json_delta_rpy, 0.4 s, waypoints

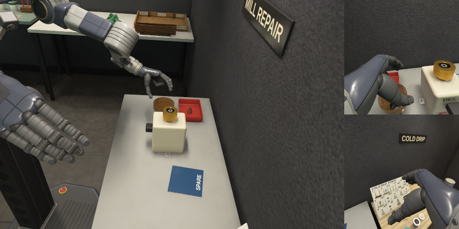R 426 -357 502, 57 25 -78, 69 -67 28, 96, tips 15 -12 123, 21 106 124, 4 106 125, -13 107 122, -28 104 102. L 475 296 195, 47 -42 -78, -87 -38 -32, 79, tips 15 0 124, 23 -94 125, 6 -94 126, -10 -40 66, -21 -39 59. Base. Camera 632 -660 800, -8 80 -60, 99 15 7

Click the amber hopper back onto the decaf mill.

{"right": {"position": {"x": -0.1, "y": -0.7, "z": -0.2}, "rotation": {"roll": 0.0, "pitch": -0.1, "yaw": 0.0}}, "left": {"position": {"x": -12.4, "y": 24.9, "z": -16.4}, "rotation": {"roll": -8.8, "pitch": 3.8, "yaw": 23.0}, "thumb": {"thumb_x": -0.5, "thumb_y": 0.5, "thumb_z": 0.8}, "index": {"index_x": -0.2, "index_y": -0.3, "index_z": 0.1}, "middle": {"middle_x": 0.0, "middle_y": 0.2, "middle_z": 0.0}, "ring": {"ring_x": 0.0, "ring_y": 0.3, "ring_z": -0.7}, "little": {"little_x": -0.1, "little_y": 0.0, "little_z": 0.5}}, "base": {"forward": 0.1, "left": 0.1, "turn_left": 0.0}}
